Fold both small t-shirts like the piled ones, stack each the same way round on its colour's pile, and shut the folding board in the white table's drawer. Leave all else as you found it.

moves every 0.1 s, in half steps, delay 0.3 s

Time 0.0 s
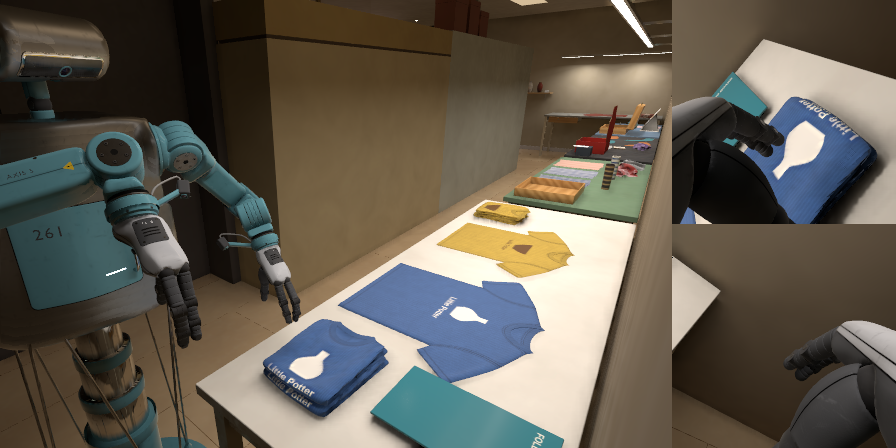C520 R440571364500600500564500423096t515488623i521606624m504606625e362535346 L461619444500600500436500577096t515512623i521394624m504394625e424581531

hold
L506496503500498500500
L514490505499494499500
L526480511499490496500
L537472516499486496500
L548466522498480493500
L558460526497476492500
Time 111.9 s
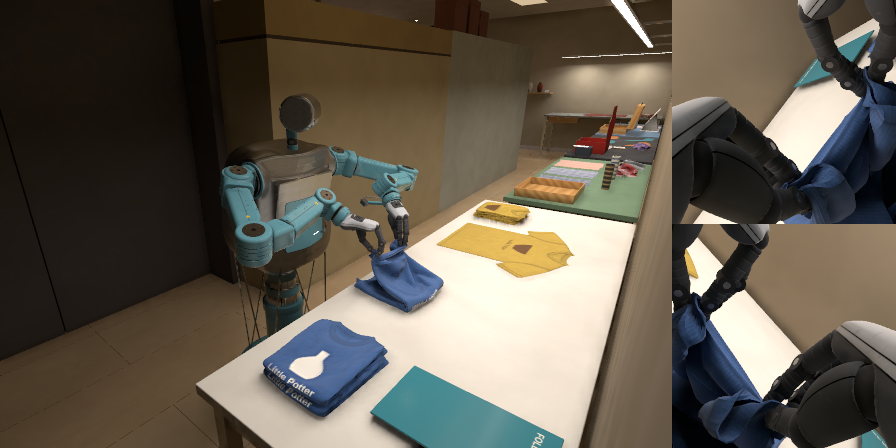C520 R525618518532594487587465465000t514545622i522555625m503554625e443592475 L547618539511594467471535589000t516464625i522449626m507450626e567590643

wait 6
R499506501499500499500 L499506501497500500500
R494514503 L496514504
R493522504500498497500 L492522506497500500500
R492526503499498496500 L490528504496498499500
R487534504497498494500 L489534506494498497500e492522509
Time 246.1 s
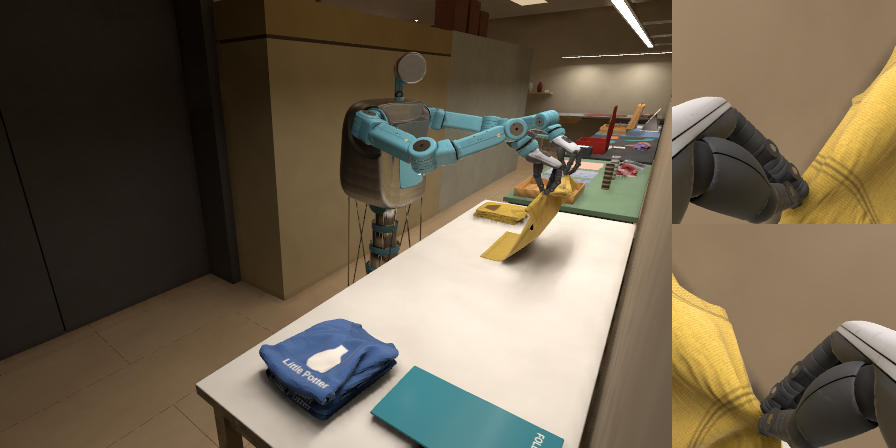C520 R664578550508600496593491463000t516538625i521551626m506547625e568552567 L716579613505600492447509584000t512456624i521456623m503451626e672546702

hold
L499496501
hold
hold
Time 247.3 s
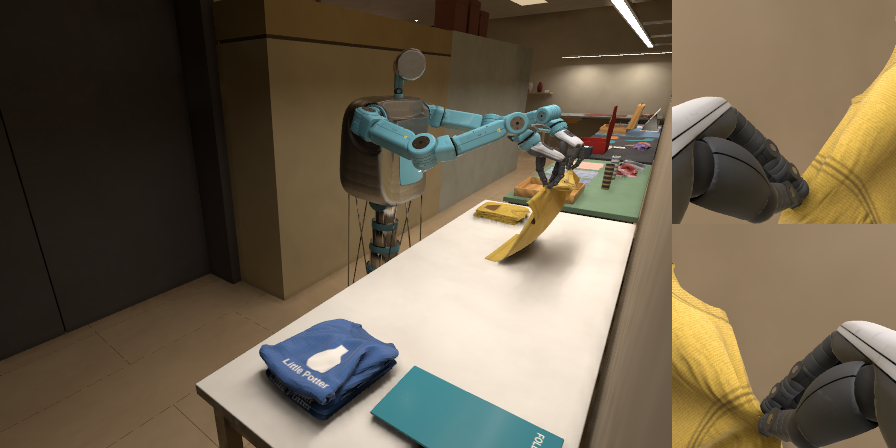C520 R663572544512599496593487466000t516538625i521550626m506547625e567550566 L715572608506599489449513585000t512456623i521456623m503450626e671544698

R494454466496494493500 L495454465493506496500
R495452465497494492500 L497454466493506496500
R495454465498494493500 L495454468493504496500
R494454466498496493500 L495454468493504496500
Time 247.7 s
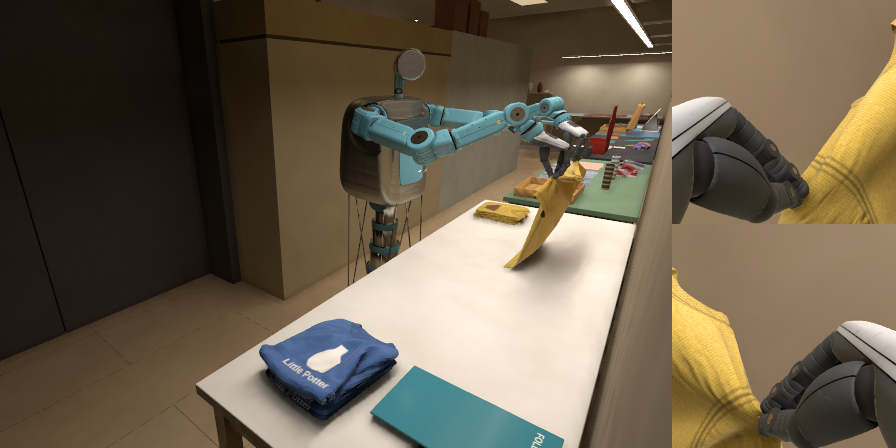C520 R662560536518598494594481471000t516538625i521550626m506547625e566545564 L714560599509598483453519586000t512456623i521456623m503450626e670540691

R495460470498496493500 L495460470493504496500
R495466473497496494500 L497466475494504497500
R497474480 L497474480496504499500
R498482487499498496500 L498480487497502497500
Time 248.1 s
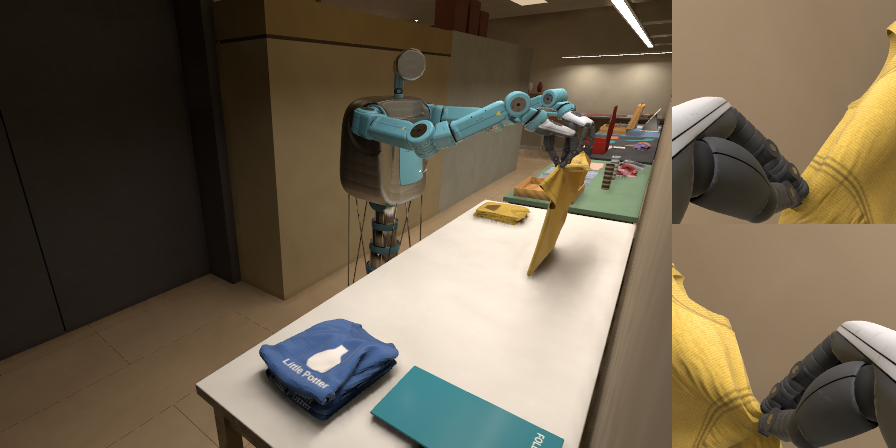C520 R661552530523597494594476474000t516538625i521550626m506547625e566539563 L713552593510597479456524587000t512456623i521456623m503450626e668535686

R500490494
L501498499
hold
hold
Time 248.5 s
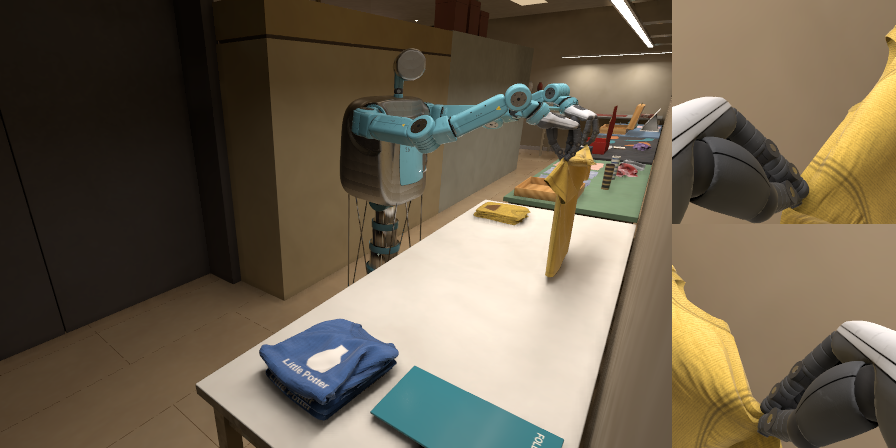C520 R661548527526596493593473476000t516538625i521550626m506547625e567536563 L713548590511597476458526587000t512456623i521456623m503450626e666532683

hold
hold
hold
hold
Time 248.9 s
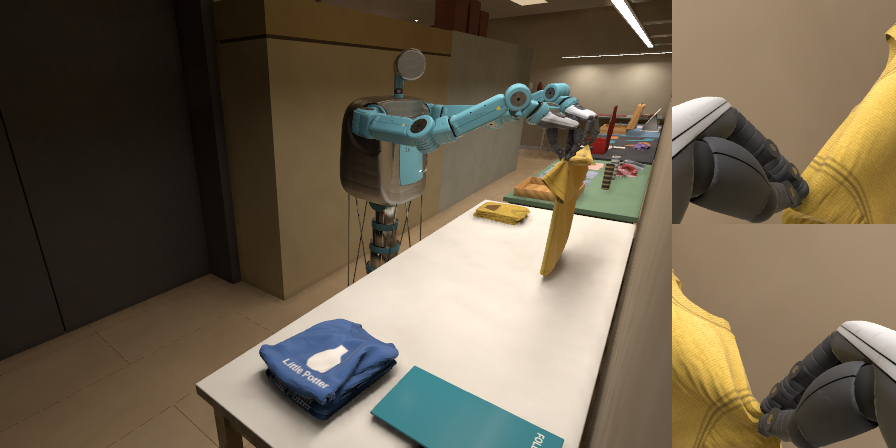C520 R661548527526596493593473476000t516538625i521550626m506547625e567536563 L713548590511596476458526587000t512456623i521456623m503450626e666532682

hold
hold
hold
hold
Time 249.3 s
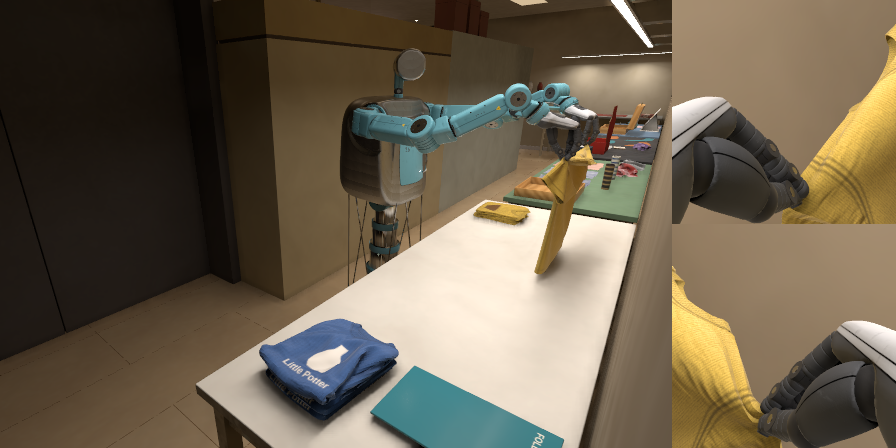C520 R661548527526596493593473476000t516538625i521550626m506547625e567537563 L713548590511596476458526587000t512456623i521456623m503450626e666532682

hold
hold
hold
hold
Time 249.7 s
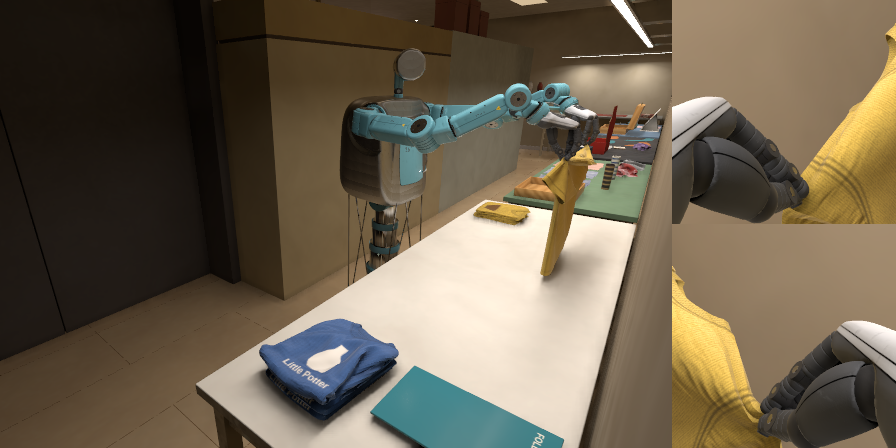C520 R661548527526596493593473476000t516538625i521550626m506547625e567537563 L713548590511597476458526587000t512456623i521456623m503450626e666532682

hold
hold
hold
hold
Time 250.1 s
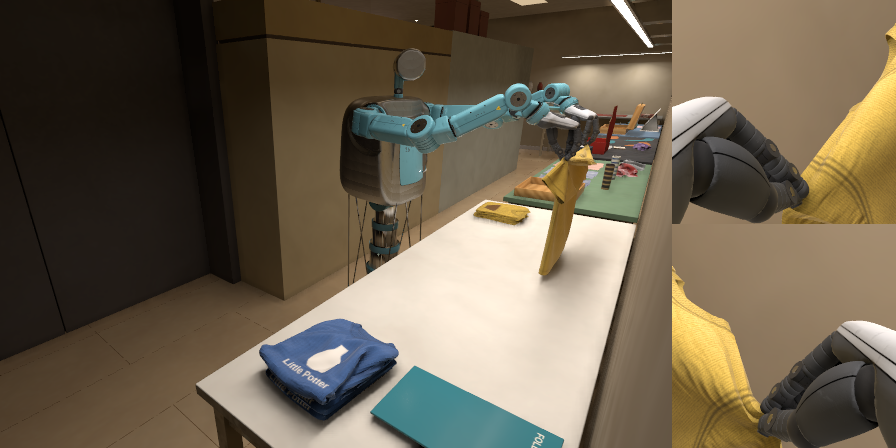C520 R661548527526596493593473476000t516538625i521550626m506547625e567537563 L713548590511597476458526587000t512456623i521456623m503450626e666532682

hold
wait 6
R503506494499498499500 L504506496497504500500
R507512490499494496500 L508512491496506499500
R511522486498492493500 L511522486493508496500
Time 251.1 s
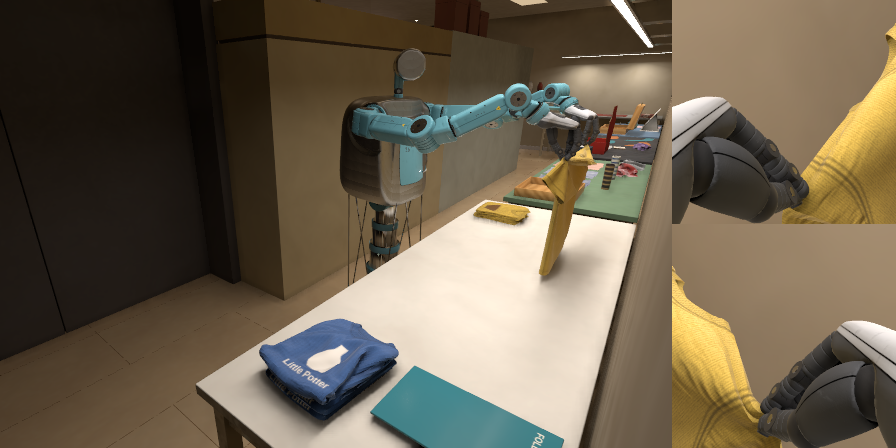C520 R661548527526596493593473476000t516538625i521550626m506547625e567537563 L713548590511597476458526587000t512456623i521456623m503450626e666532682

R510530484498490490500 L510530484490510496500
R496540493498490490500 L497542497490510496500
R480546509498492490500 L483546512493510496500
R469544520498494493500 L472544523494506497500
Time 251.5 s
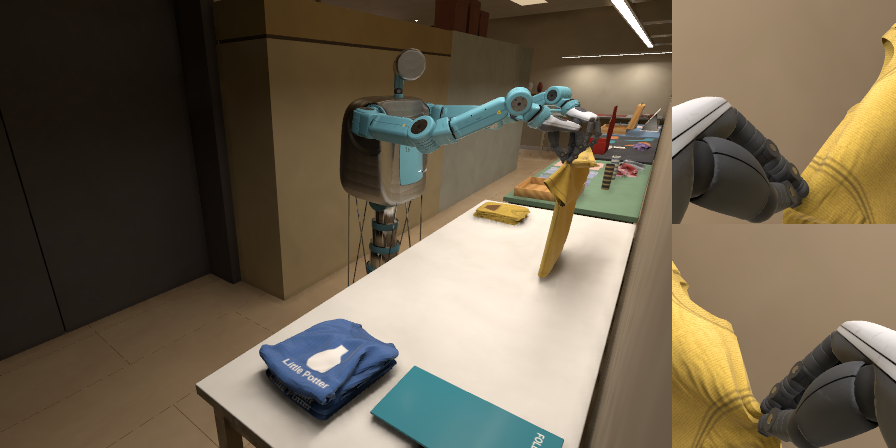C520 R663552524529595493593470480000t516538625i521550626m506547625e567538564 L715552588512595472463530588000t512456623i521456623m503450626e665535681

R465540528500496497500 L465538528496504499500e518544559
R462538530501496499500 L464538532
R462538530 L464538532499504501500
R464538529500496500500 L464538529
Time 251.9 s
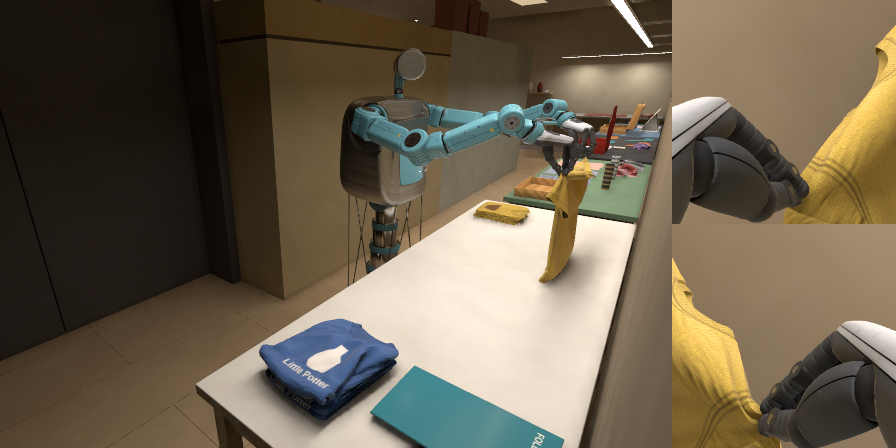C520 R658561527535593494592464486000t516538625i521550626m506547625e558551560 L711561590512593466468536588000t512454623i521456623m503450627e669546692

R464538529499496499500 L464538529499504501500
R464538529500496497500e448532497 L465538530
R464538529 L465538530499502499500
R464538529501498499500 L464538529499502499500
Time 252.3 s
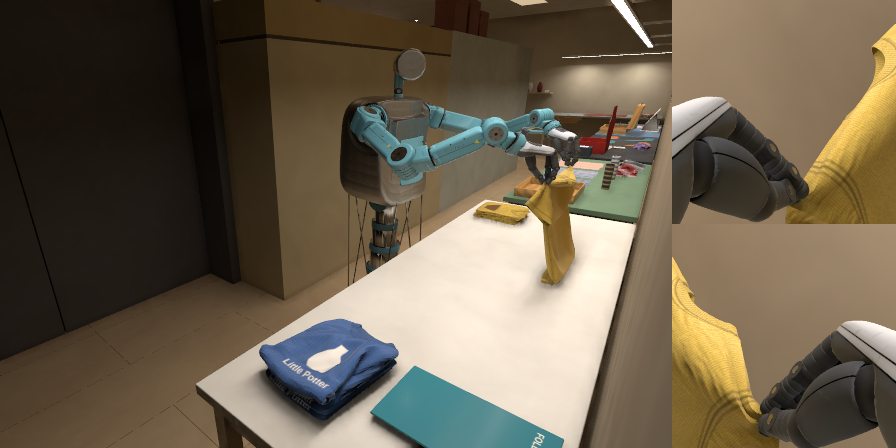C520 R651569533536593495592463488000t516538625i521550626m506547625e547561559 L703569597511593465470537588000t512454623i521456623m503450627e670554702

R465540528501498499500 L464540529497502500500
R465540528500498497500 L467538529497502500500
R464538529500498497500 L465540530499502499500
R464538529500498497500 L464538529497504500500
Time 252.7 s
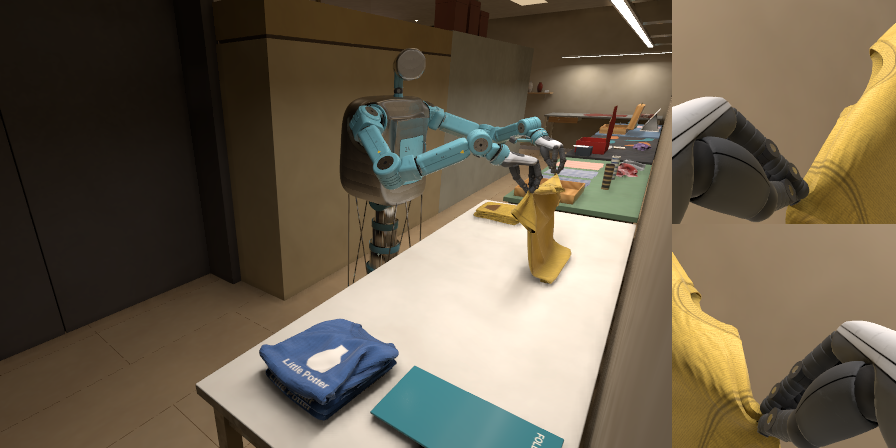C520 R643577540538592495592462490000t516538625i521550626m506547625e536567560 L695577603512592463472538588000t512454623i521456623m503450627e669560712

R465540528 L464538529
R465540528501498499500 L467540529499502499500
R464538529501496499500 L465540528499502499500
R464538529500496497500 L464540529497502500500
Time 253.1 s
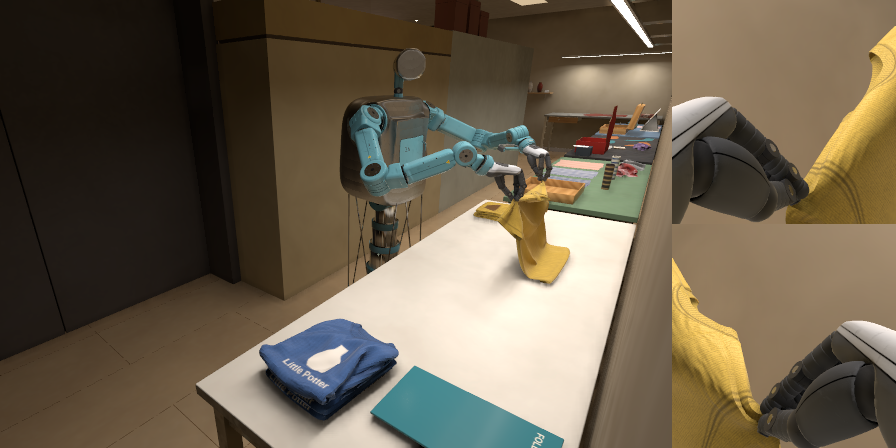C520 R635585546540591495591460491000t516538625i521550626m506547625e525573562 L688585609511591461474540588000t512454623i521456623m503450627e667566721

R465540528 L465538530
R465540528 L465540530
R465540530500498497500 L465540528497502500500
R464540529 L465540528
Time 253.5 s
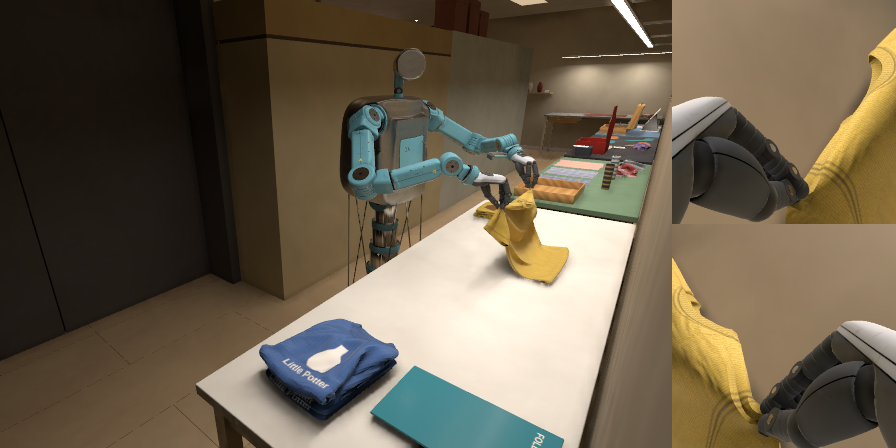C520 R628594552542591496590458493000t516538625i521550626m506547625e515576564 L680594616511591460475542587000t512454623i521456623m503450627e663571729

R464540529500500497500 L465540528497500500500
R465540528 L467540529499500499500
R465540528500500497500 L465540530499500499500
R465538528 L465538530497500500500
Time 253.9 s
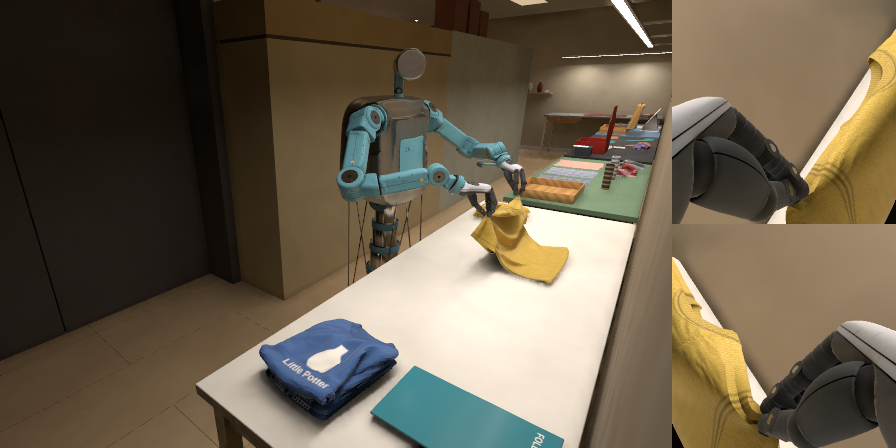C520 R620602558543590496590457493000t516538625i521550626m506547625e505578568 L672602622511590458476543587000t512454623i521456623m503450627e658576736

R464540529500500497500 L464540529497500500500
R464540529 L465540528499500499500
R465540528500500497500 L465540528497500497500
R467540529 L465540528
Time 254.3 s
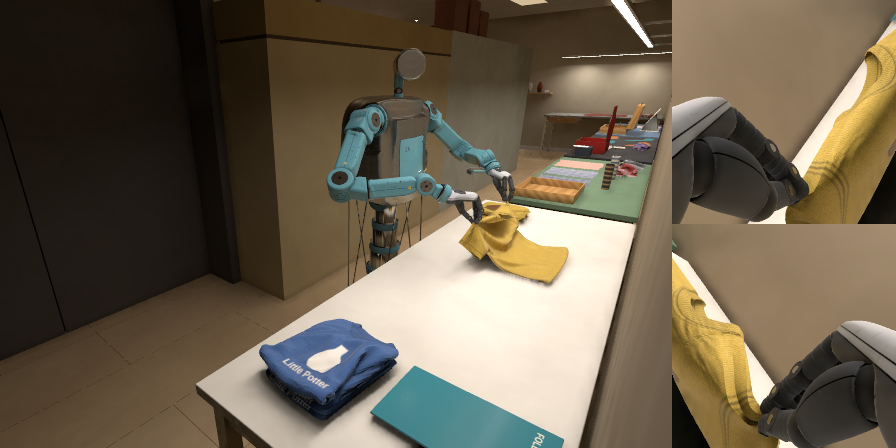C520 R613611564545589496589455493000t516538625i521550626m506547625e497580574 L665611628511589456476545586000t512454623i521456623m503450627e652580744

R465540530500502497500 L464540529497496500500
R464540529500504497500 L464540529497494500500
R464540529499506499500 L464540529497494500500
R467540529499506499500 L467540529499494499500
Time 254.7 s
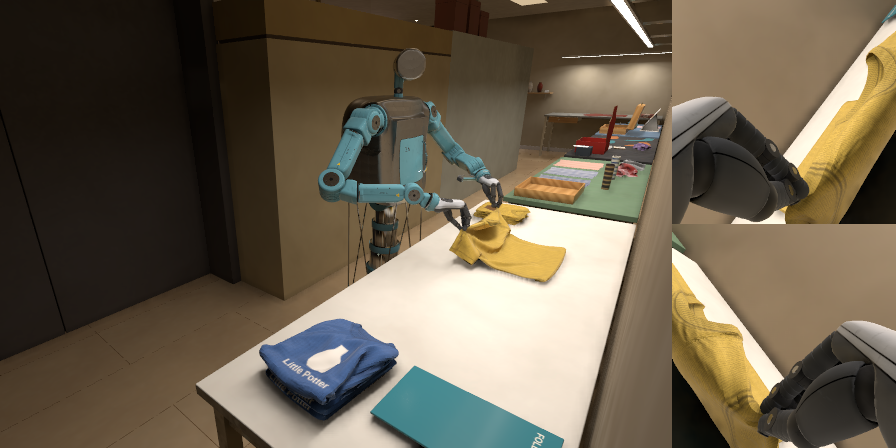C520 R605619571547588496588453493000t516538625i521550626m506547625e489582580 L657619634513588455476547585000t512454623i521456623m503450627e643585750

R467540529500508497500 L467540529499494499500
R465542528500508497500 L465540528499492499500
R465542528500508497500 L465542528499490499500
R467542526499510499500 L467544526499490499500
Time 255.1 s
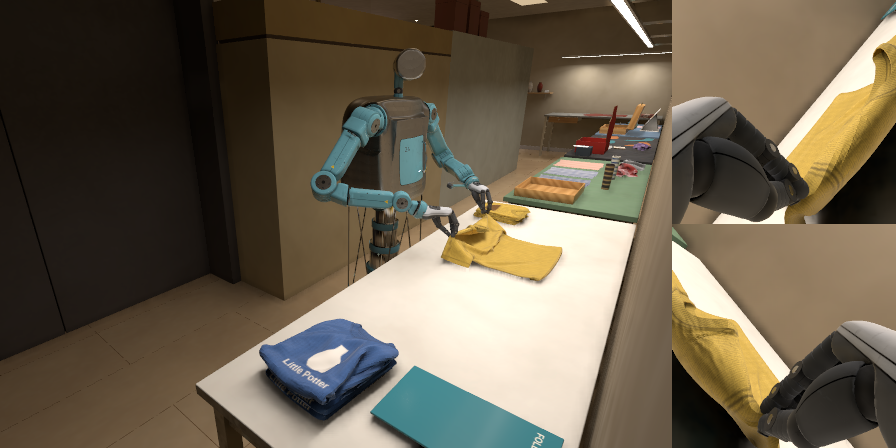C520 R598628577548587494587451489000t516538625i521550626m506547625e482586592 L650628641515587454472549583000t512454623i521456623m503450627e630590756

R469544526500510500500 L468544525499490499500
R474540522500508500500 L472540520500492500500
R479534519499508501500 L478534517500492500500
R483526514 L485526513500494500500
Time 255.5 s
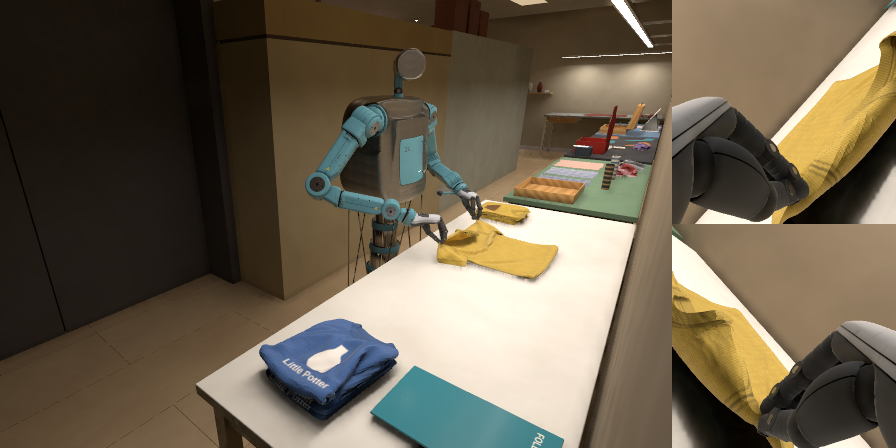C520 R590637583550586490585450483000t516538625i521550626m506547625e478589605 L643637646519587453467550580000t512454623i521456623m503450627e612595758

R487518510500504500500 L487520510500496500500
R494510506 L493510504500498500500
R500504500500502500500
hold
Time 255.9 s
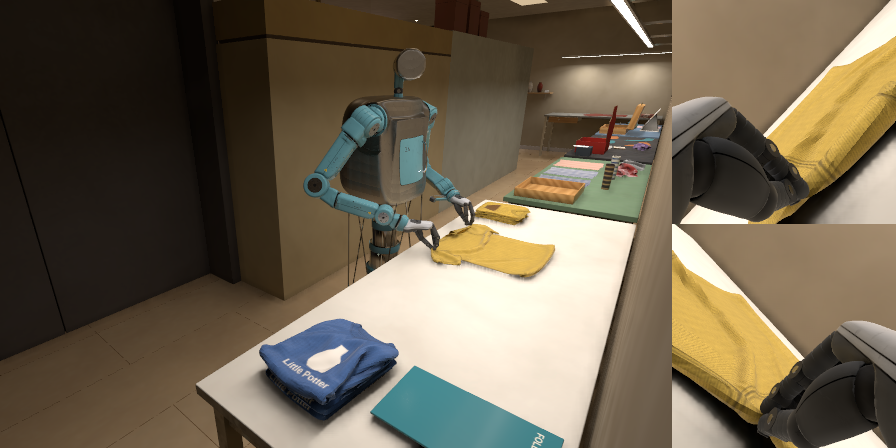C520 R586644586549587488584450480000t516538625i521550626m506547625e477590613 L639644650521586454463550578000t512454623i521456623m503450627e601596758

hold
hold
hold
hold
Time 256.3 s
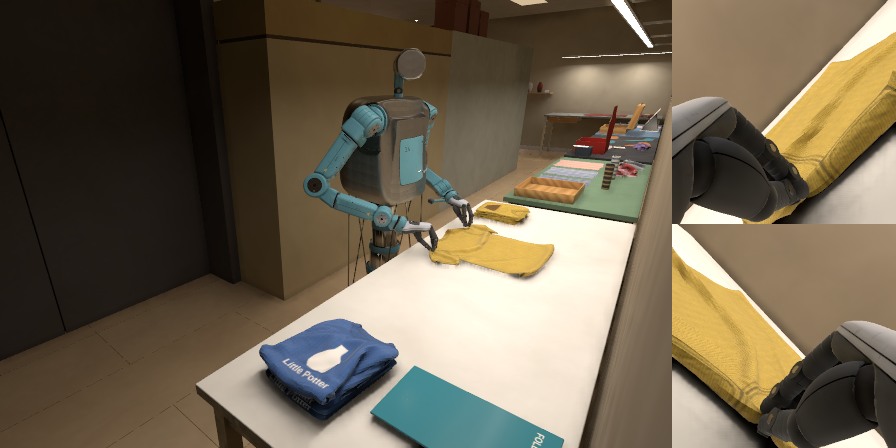C520 R586645587549586487584450479000t516538625i521550626m506547625e477590613 L638645650521586455463550578000t512454623i521457623m503450627e601596758

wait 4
Rt503532484i497480490m499491494 Lt507476487i498514492m502511493
Rt501516493i499494496m498503498 Lt505493496i500497500m500497499
Rt500494499i500513501m499518500 Lt503515501i501482502m499485498
Rt499483500i499515500m499524502 Lt503521502i502476502m498485499
Rt500480500i499520499m499521500 Lt503524504i501481502
Rt500487500i499513499m499510500 Lt501516502i499486501m500490500
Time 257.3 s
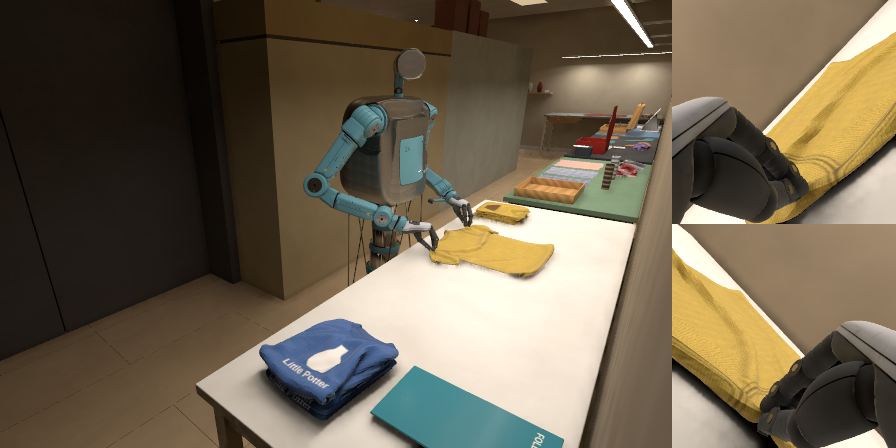C520 R586645587549586487584450479000t515540624i522554626m505552624e477590613 L638645650521586455463550578000t512453621i521452624m505445626e601596758

Rt500496500i500507500
Ri500501500
hold
hold
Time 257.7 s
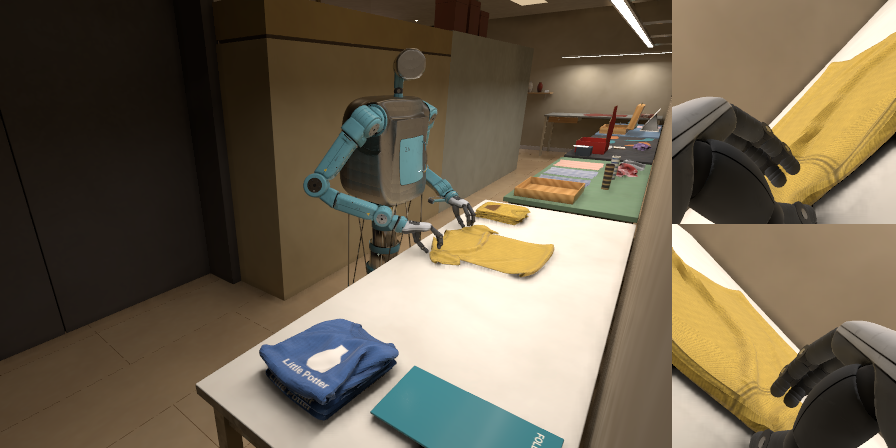C520 R586645587549586487584450479035t515522624i521572625m504572625e477590613 L638645650521586455463550578032t515477625i521430626m504430626e601596758

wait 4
R494500503501500501500 L497500503501498501500
R489498506501502501500 L492498509
R482498510501504504500 L486496514504496501500
R478494515502506507500 L482494519506494503500
R476486516504508513500 L481486520510492507500e499488518
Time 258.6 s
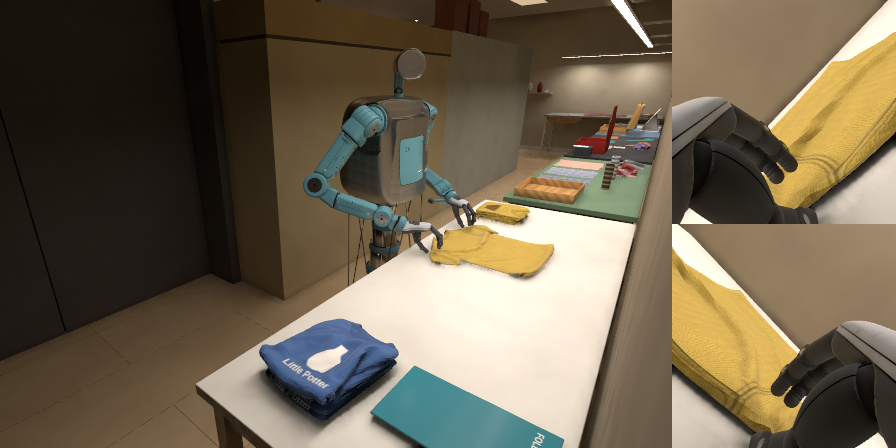C520 R585645587548587487584450478035t515522624i521571625m504572625e476590614 L638645651521587455462550578034t515478625i521428626m504428625e600596759

R479474513506508517500 L483476520516492510500e516488518
R490466507508510524500 L493466510521490512500
R500464500509510528500 L499462499526490517500
R507458496510510530500 L504458493527490518500
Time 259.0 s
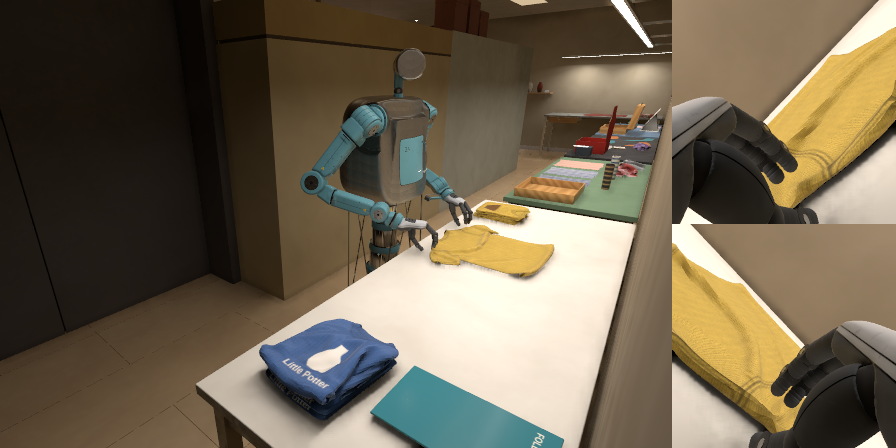C520 R580642590541590487586457473035t515522624i521571625m504572625e473588622 L634642655520590462457543579034t515478625i521428626m504428625e599593762

R510452493510510530500 L507454493527490518500
R514444491512510531500 L511446488527490518500
R521438487513510529500 L518438484526490517500
R528432477512510525500 L529432475523490517500
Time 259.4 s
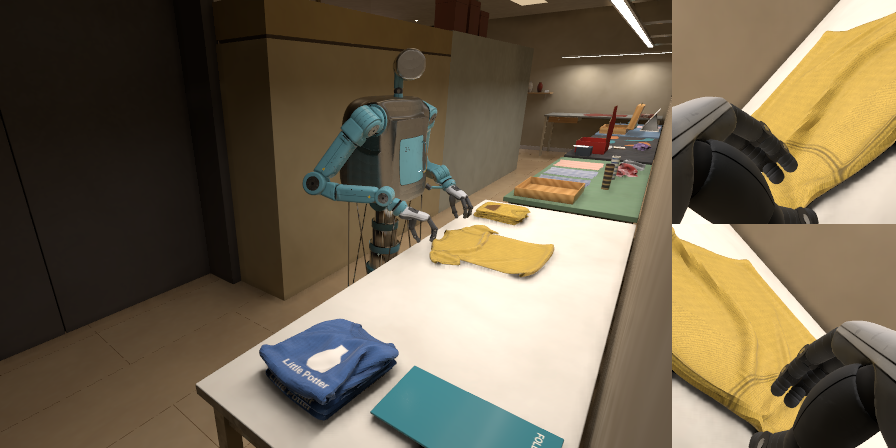C520 R579634590522597492590477464035t515522624i521571625m504572625e480594624 L634634656511597480447523581034t515478625i521428626m504428625e607597756

R535428470512512522500 L538428470520490517500
R539424468513512521500 L540422467519490515500
R542422468512510520500 L540422467517490514500
R536432471509508517500 L535432472514490511500
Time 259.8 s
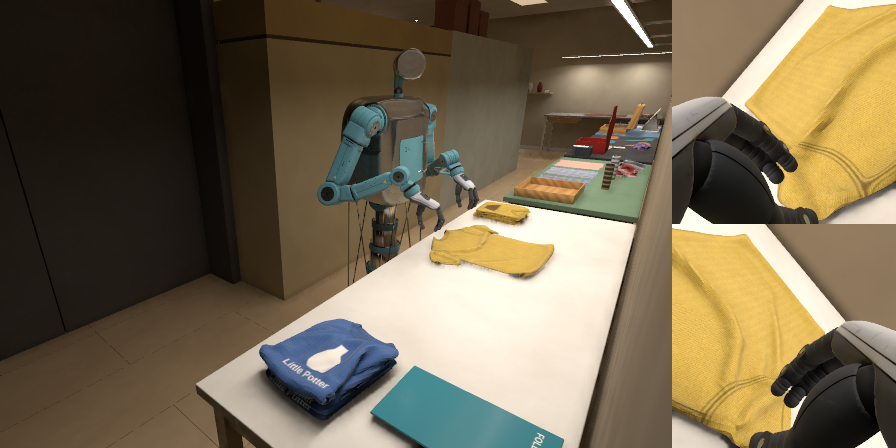C520 R584620586502600499590498456035t515522624i521571625m504572625e501603612 L638620652500600498439502579034t515478625i521428626m504428625e617603735

R528444477507506513500e586478433 L526442475510494510500e582464432
R525450483506504511500e545454402 L522450480509494508500e634426479
R531444477507506513500e523412355 L531448480511492508500e655392489
R536434468509510517500e528376341 L541436472516490512500e640372476
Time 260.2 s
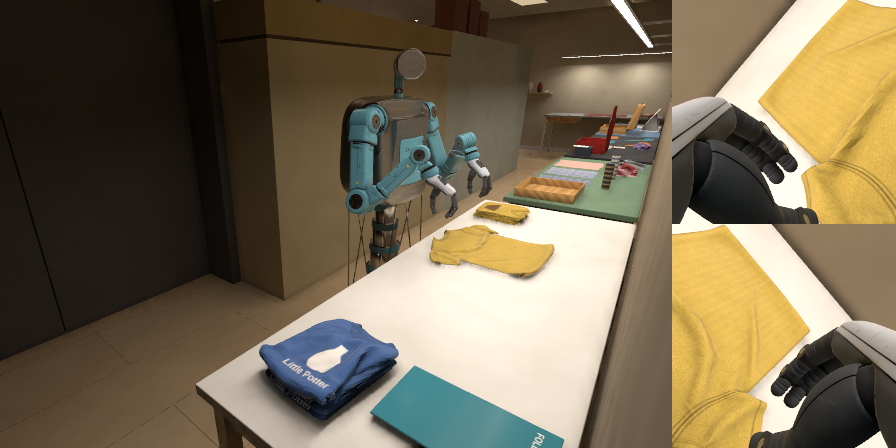C520 R592605580490599508586513450035t515522624i521571625m504572625e525602596 L645605646490599508435487575034t515478625i521428626m504428625e632600713

R536430465510510515500e537370372 L540428470514490514500e605376463
R532434470510510513500e538388414 L536430471512490514500e570396465
R525444477509508511500e533416448 L528444480509492511500e543420472
R519458483506506508500e526440470 L521460484507496507500e528440483
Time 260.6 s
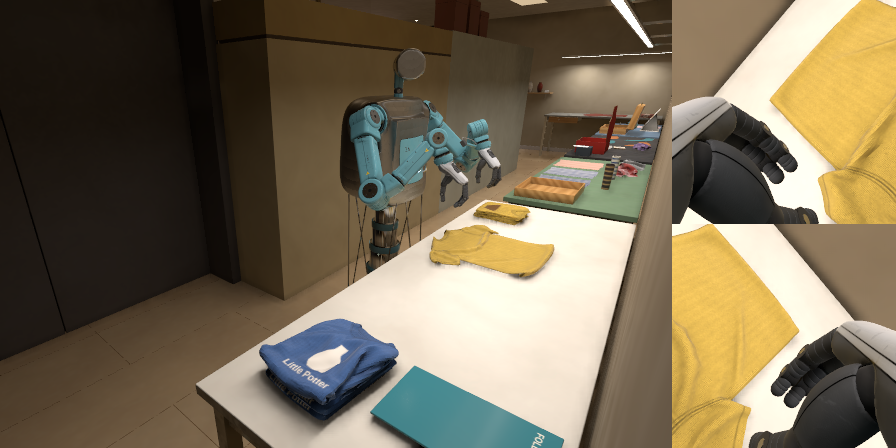C520 R598592575479597513581524447035t515522624i521571625m504572625e532579567 L652592640483597517432476569034t515478625i521428626m504428625e660575708

R514476488504502504500e515462484 L513476490504498504500e515462490
R507490496 L506488494
hold
hold
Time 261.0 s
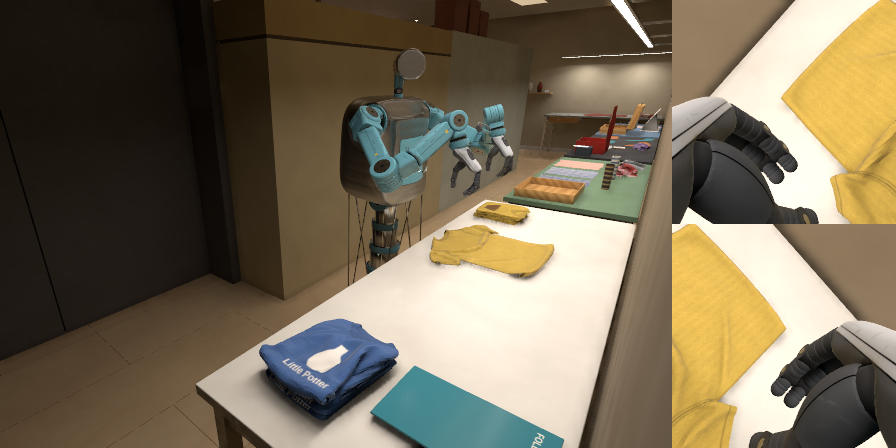C520 R603581571473594519576533444035t515522624i521571625m504572625e538565559 L657581636475594523431466564034t515478625i521428626m504428625e667562703

hold
hold
B500500499
B500498491
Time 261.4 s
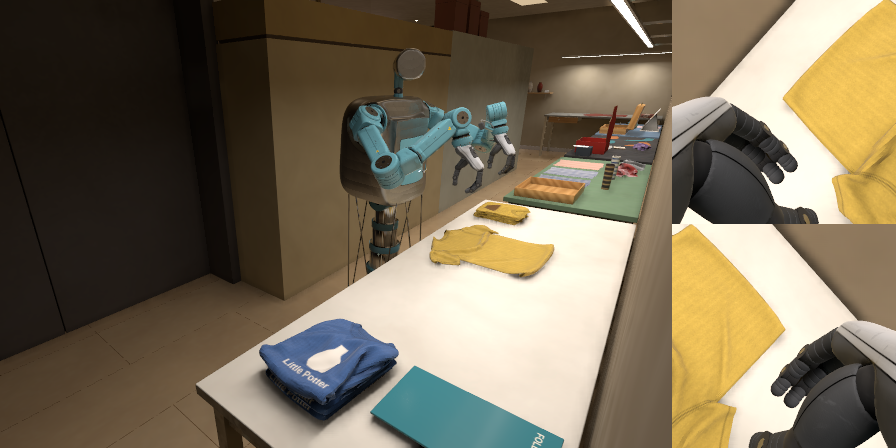C520 R603580571473594520576534445035t515522624i521571625m504572625e538565559 L657580636475594523431466563034t515478625i521428626m504428625e667561703

B501496476
B501493459
B501491446
B501490438
B501489436
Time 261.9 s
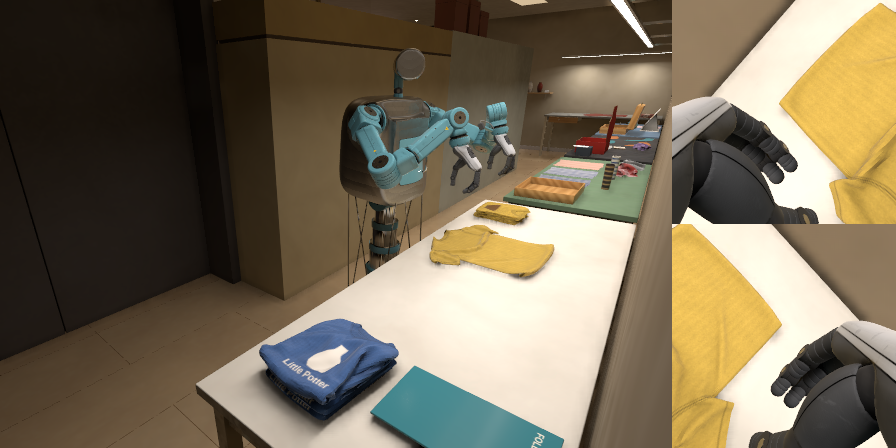C520 R597580567474594521573534441035t515522624i521571625m504572625e528565558 L655580630476594524434466567034t515478625i521428626m504428625e668562693

B501490439
B501491446
B501493458
B500496474
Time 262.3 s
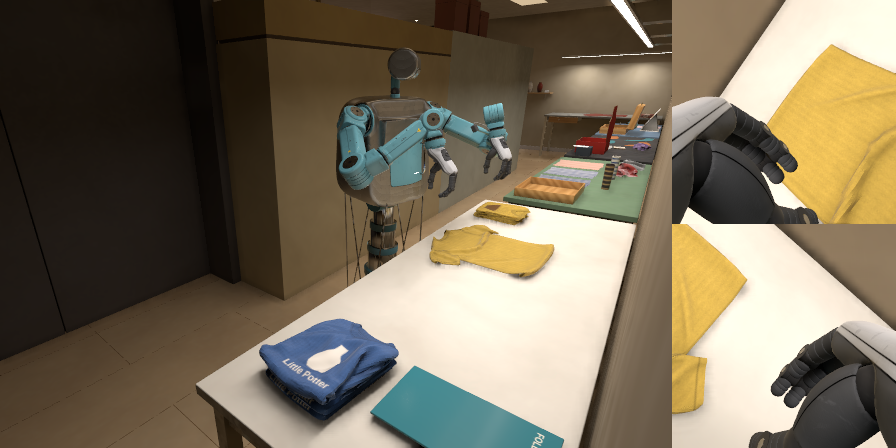C520 R572580557478594526561534428035t515522624i521571625m504572625e503565561 L640580608481594528448466578034t515478625i521428626m504428625e666561667

hold
hold
hold
hold
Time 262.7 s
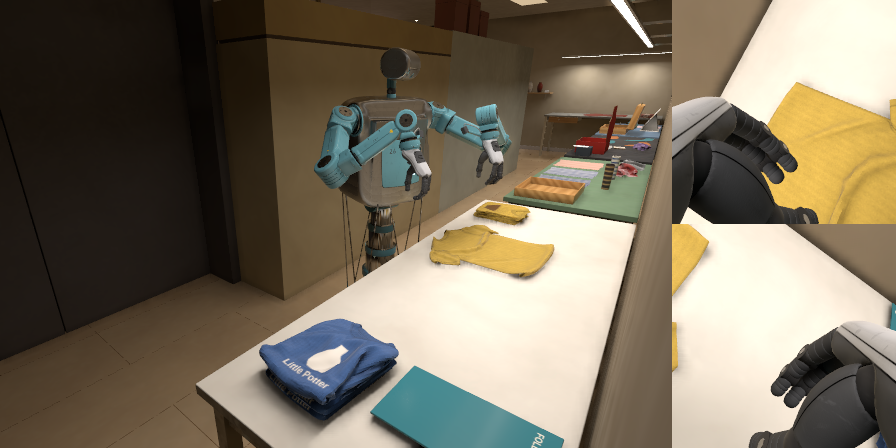C520 R557581553482594528552534422035t515522624i521571625m504572625e491565565 L630580596485594531457466583034t515478625i521428626m504428625e663561655

hold
hold
hold
R504500501500494500500 L503500494500502500500t500499500i500501500m500501500
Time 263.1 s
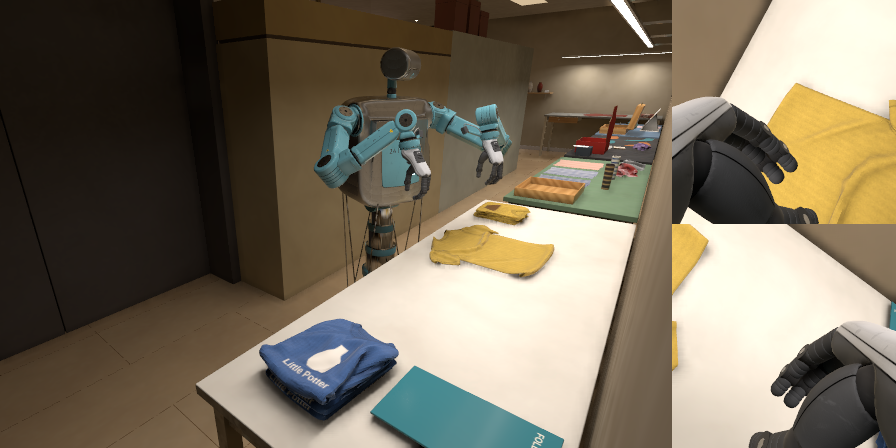C520 R558581553481594528552534422035t515522624i521571625m504572625e492565565 L631580596484594530457466583034t515478625i521428626m504428625e663561656

R506502503500488497500e491490497 L503502489497504500500e507488501
R510504507500482494500e483484495 L505502483496506499500e509484503
R513504510500478494500e481480493 L508502477496508499500e510484501
R516504510500472494500e484480493 L509504470494512500500e508480500
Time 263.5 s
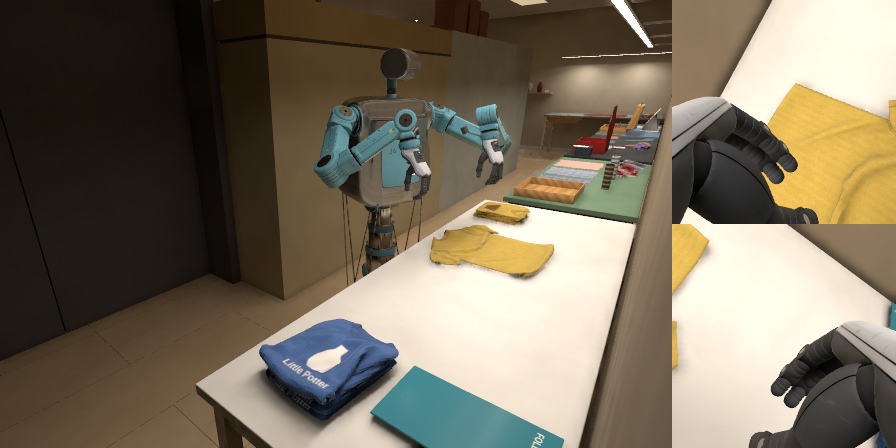C520 R558581554481594528555534423035t515522624i521571625m504572625e491564564 L631580596485594530457466584034t515478625i521429626m504429625e664560656

R519504510498466493500e486480495 L512506467493512499500e510478501
R520504511500464492500e487482496 L512506467493512499500e506484500
R519506512500464492500e493492499 L512506467492514500500
R519506512500466492500 L511504466492514500500
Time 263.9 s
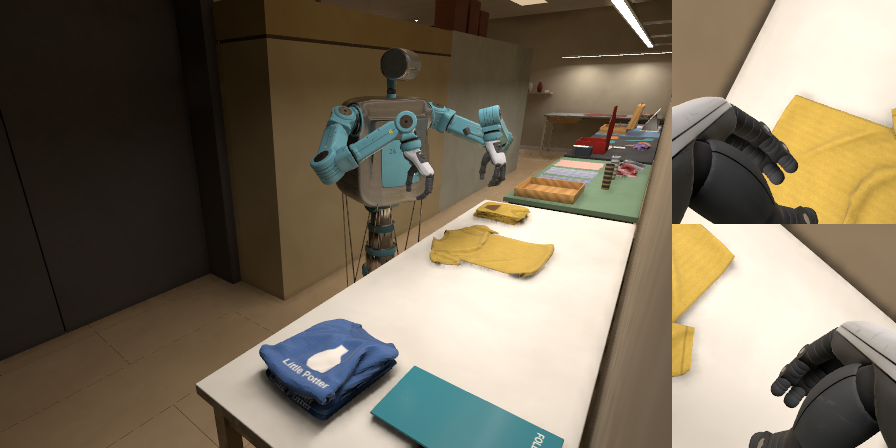C520 R561581555480595523569531435035t515522624i521571625m504572625e488560563 L633581590487595528463469588033t515477625i521429626m504429625e665556656

R519506512500466492500 L512506464491512497500
R520504511500464492500 L512506464491512497500
R520506514500464492500 L511504466493512499500
R520506514500464492500 L511504466492514500500
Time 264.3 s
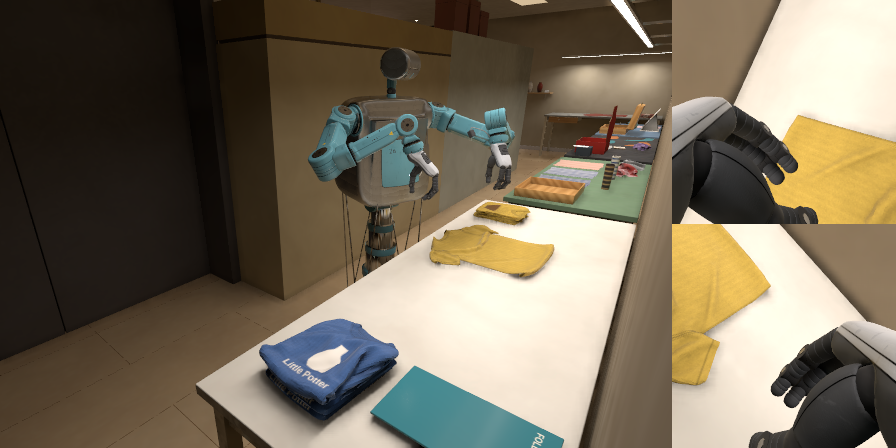C520 R565583558480596518586526455035t515522624i521571625m504572625e488559563 L635583583490597524472475593033t515477625i521429626m504429625e665555654

R519506512500464492500 L514506466492514500500
R520504511500464492500 L514506466493512499500
R520504511500466492500 L511504466493512499500e488506486
R517506511500466492500 L511506466491514497500
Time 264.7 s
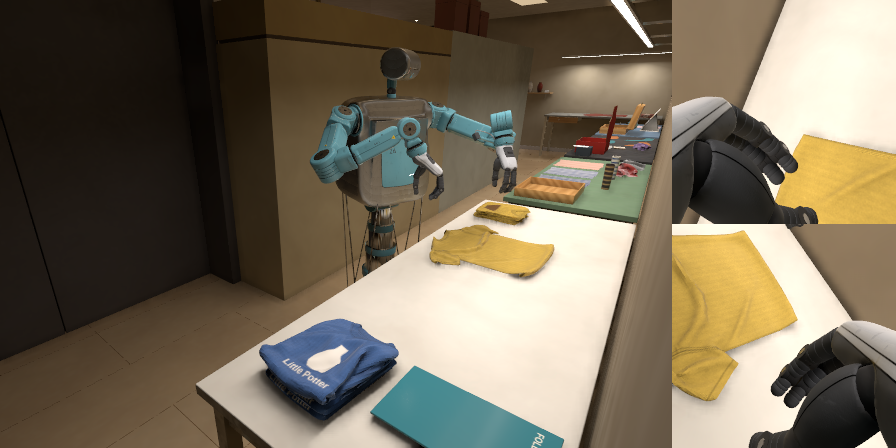C520 R570584560482598512596520480035t515522624i521571625m504572625e489561563 L638584575493598519481480596033t515477625i521429626m504429625e664555653

R519506512500464492500 L514506466491512497500
R519504512498464493500 L514506466493512499500
R519506512498464493500 L511506466493514499500
R519506512500464492500 L512506467493514499500
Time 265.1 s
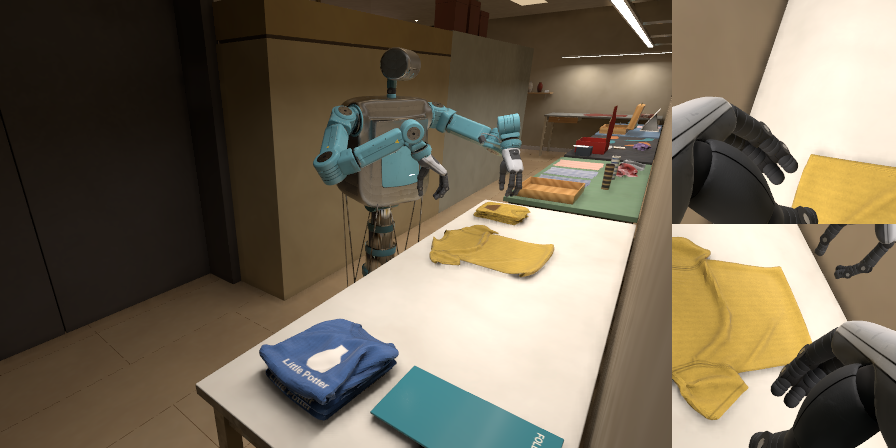C520 R574585562486599508599514506035t515522624i521571625m504572625e493562563 L641585567496599514490485598033t515477625i521429626m504429625e662556650

R519506510500466492500 L512504467492512500500
R520504511500466492500 L512504464490512499500
R519504512500464492500 L512506464491512497500
R519506512500464492500 L512506467493512499500
